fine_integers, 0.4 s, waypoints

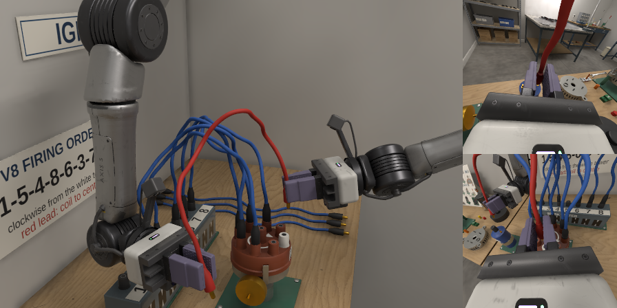R -163 46 236, -31 94 -16, 95 31 -3, 14. L -382 142 202, -38 -92 7, -92 38 -2, 15. Base. Camera -857 -17 560, 91 22 -35, 24 -97 0
-16338,4606,23577,-10869,-14531,-8828,1449,-38177,14210,20155,8651,-13213,9551,1450,0,0,0

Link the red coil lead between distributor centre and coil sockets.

-16688,8608,20364,-11306,-13611,-10297,48,-38708,9888,19683,10049,-14128,9263,49,0,-10,0
